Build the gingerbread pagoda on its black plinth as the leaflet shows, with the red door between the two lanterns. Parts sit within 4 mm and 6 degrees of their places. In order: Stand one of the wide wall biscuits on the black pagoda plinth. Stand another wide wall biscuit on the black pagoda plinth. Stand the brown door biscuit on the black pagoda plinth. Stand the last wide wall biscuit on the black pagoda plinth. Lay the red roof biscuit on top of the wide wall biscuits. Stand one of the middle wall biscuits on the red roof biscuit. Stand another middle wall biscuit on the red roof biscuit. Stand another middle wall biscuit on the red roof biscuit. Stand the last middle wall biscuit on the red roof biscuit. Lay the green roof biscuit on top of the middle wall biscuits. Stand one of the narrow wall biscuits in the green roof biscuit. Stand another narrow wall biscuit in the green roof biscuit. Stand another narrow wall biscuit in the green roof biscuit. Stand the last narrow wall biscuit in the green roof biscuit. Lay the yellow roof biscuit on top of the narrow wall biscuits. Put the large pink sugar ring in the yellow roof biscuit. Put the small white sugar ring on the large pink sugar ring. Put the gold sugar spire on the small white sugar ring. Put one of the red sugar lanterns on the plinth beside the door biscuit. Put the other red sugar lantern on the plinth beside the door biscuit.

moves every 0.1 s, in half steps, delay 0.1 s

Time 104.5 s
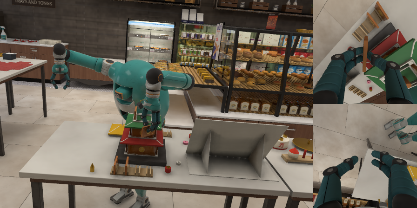C519 R361612643500600501594500533031t500476645i512523646m488524646e345572713 L505609517497600496441502580003t500511645i512491646m488491646e551570577

L474452595500574502500e535480526
L479480585500566502500e533492523
L485504564502556502500
L491508533502534502500
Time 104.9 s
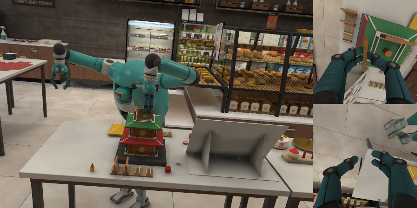C519 R361612643500600501594500533031t500476645i512523646m488524646e345572713 L500601535494600497490502599003t500511645i512491646m488491646e558567583

L497504510
hold
hold
L500508502498498502500
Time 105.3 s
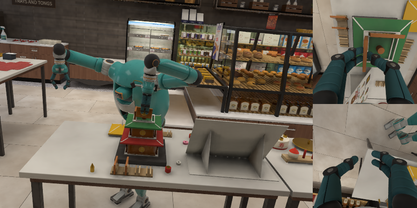C519 R361612643500600501594500533031t500476645i512523646m488524646e345572713 L500601538493600498499502600003t500511645i512491646m488491646e559567583

L500514504494498503500
L502514502
L500512500
L500512500
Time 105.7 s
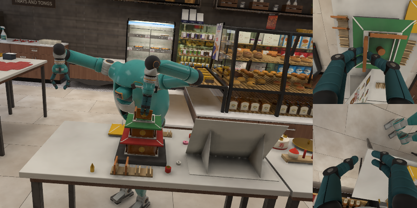C519 R362612643500600501594500533031t500476645i512523646m488524646e345572713 L500604538492600495498504600003t500511645i512491646m488491646e561567585

L500508500
L500506500
L502504500
L506504499
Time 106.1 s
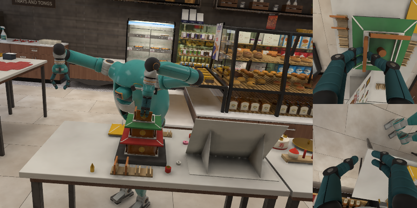C519 R361612643500600501594500533031t500476645i512523646m488524646e345572713 L500606538492600496498504600003t500511645i512491646m488491646e561567585

L506504499500500498500
L500508500499500492500
L494510499500500484500
hold
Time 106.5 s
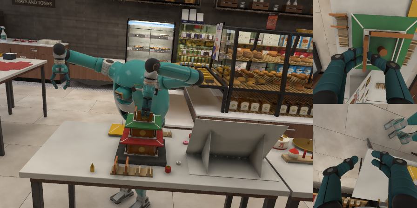C519 R362612643500600501594500533031t500476645i512523646m488524646e345572713 L500607538496600495499505600003t500511645i512491646m488491646e559568583

L498502500500500496500
hold
hold
L500502500t500491496i500507497m500507497
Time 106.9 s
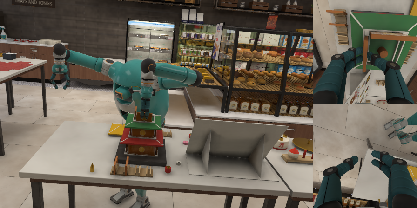C519 R361612643500600501594500533031t500476645i512523646m488524646e345572713 L500608538500600495499505600003t500511645i512491646m488491646e559568583

Lt500497499i500502499m500502499
L500502500t500501500i500499500m500499500
Lt500502500i500498500m500498500
L500494498t500504500i500497500m500497500
L500484500t500504500i500496500m500496500
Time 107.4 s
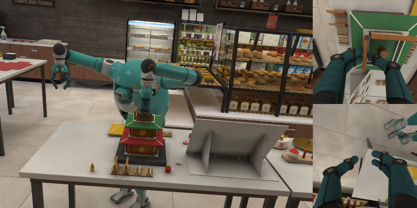C519 R361612643500600501594500533031t500476645i512523646m488524646e345572713 L500607538500600496499504600008t500513645i512489646m488488647e558568583

L500464500t500507500i500493500m500492500
L497450494500496500500
L487450469500478500500i500495500
L474464442500456500500m500498500
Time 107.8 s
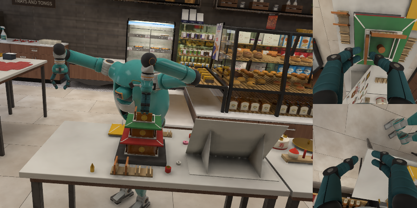C519 R362612643500600501594500533031t500476645i512523646m488524646e345572713 L499598535500600496492504600021t500520645i512482646m488481647e554567580

L464492423502438500500
L461524416502430500500
L466564423502426500500e435512473
L473592435500422500500e456524481
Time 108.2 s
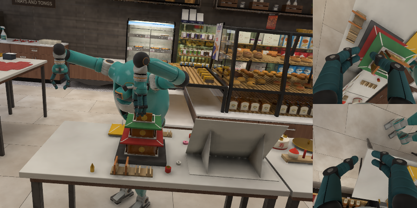C519 R361612643500600501594500533031t500476645i512523646m488524646e345572713 L491603519501600499444502583022t500520645i512481646m488481647e537569572

L478606444498422500500
L481614450500422502500
L481620454500422502500
L483618458500426502500
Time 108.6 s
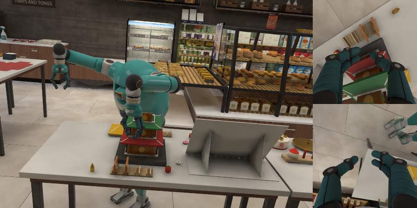C519 R361612643500600501594500533031t500476645i512523646m488524646e345572713 L488623509502600500411501545022t500520645i512481646m488481647e531575569

L488600467498434502500
L494578479498444502500
L497542490498468500500
L500514496
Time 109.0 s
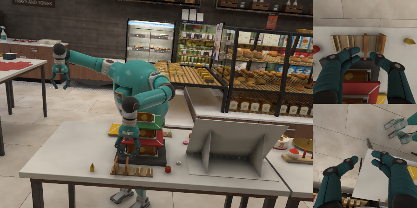C519 R361612643500600501594500533031t500476645i512523646m488524646e345572713 L486643502501600500400501500022t500520645i512481646m488481647e523585566

hold
L500500500500500500500
hold
L500502500t500497500i500504500m500504500
L500520502t500496500i500505500m500505500
L500536502m500505500
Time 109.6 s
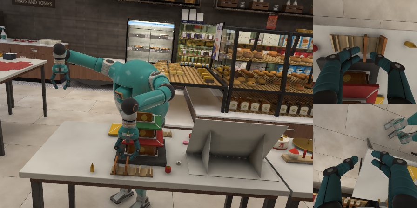C519 R361612643500600501594500533031t500476645i512523646m488524646e345572713 L486644502501600500400501499020t500519645i512482646m488482647e524586566

L500538500t500496500i500505500m500505500
L500532500t500496500i500505500m500505500
L498522500t500496500i500505500m500505500
L498514500t500496501i500505500m500505500
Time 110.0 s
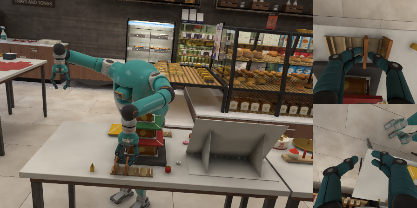C519 R361612643500600501594500533031t500476645i512523646m488524646e345572713 L486652502501600500400501499009t500514645i512488647m488488647e524589566

L500508500t500496501i500505500m500505500
L500506500t500501500i500501500m500501500
Lt500495497i500503498m500504498
Lt500490495i500507497m500507497
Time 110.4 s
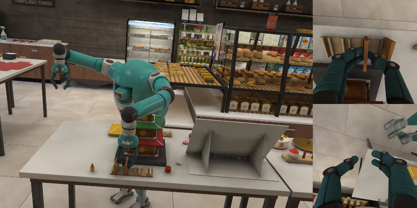C519 R361612643500600501594500533031t500476645i512523646m488524646e345572713 L486653502501600500400501499006t500513646i512491647m488490647e524590566

Lt500486494i500509496m500510496
L500498500t500488494m500509496
L500492500t500488495i500510496m500510496
L500482500
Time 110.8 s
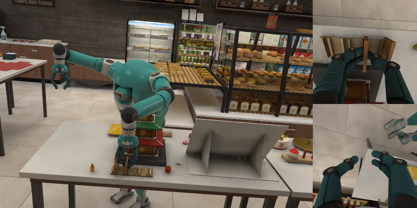C519 R361612643500600501594500533031t500476645i512523646m488524646e345572713 L485654502501600500400501499003t500511645i512491646m488491647e524590566

L500464500
L502452500
L502466500
hold
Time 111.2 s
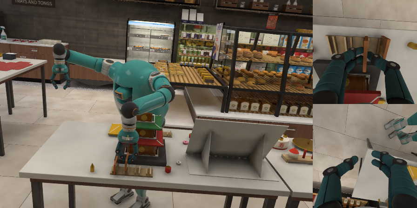C519 R361612643500600501594500533031t500476645i512523646m488524646e345572713 L486645502501600500400501499003t500511645i512491646m488491647e524586566

hold
L516472502
L535442506
L557420510
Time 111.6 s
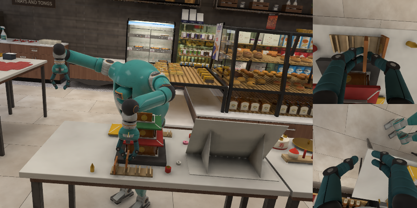C519 R361612643500600501594500533031t500476645i512523646m488524646e345572713 L487643503501600500400501499003t500511645i512491646m488491647e525585566

L574410512498500500500
L580406514
L580408516498500500500
L579408522498500498500
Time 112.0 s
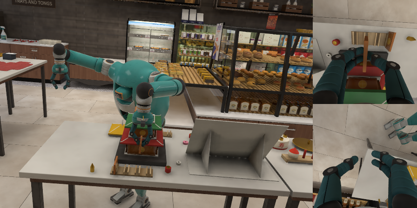C519 R362612643500600501594500533031t500476645i512523646m488524646e345572713 L504622506501600498400501499003t500511645i512491646m488491647e541575572

L578408530498500498500
L568414549498500498500
L550426569496500500500
L522452592
